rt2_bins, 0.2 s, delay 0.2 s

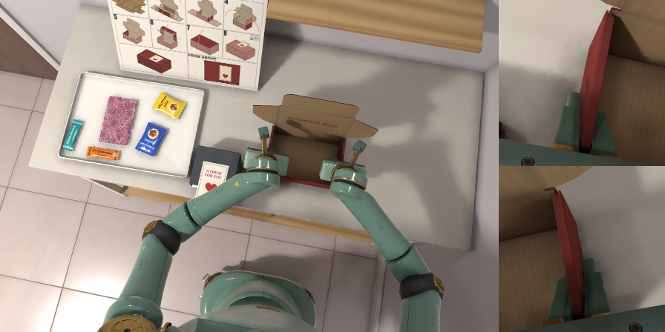R 565 -133 823, 49 -1 -87, -1 -100 0, 7. L 558 65 823, 48 -1 -88, -2 -100 1, 6. Base. Camera 273 60 1923, 21 5 -98, 18 -98 -1

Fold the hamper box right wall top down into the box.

0 129 128 130 129 128 128 203 128 128 130 128 129 127 203 128 128 128
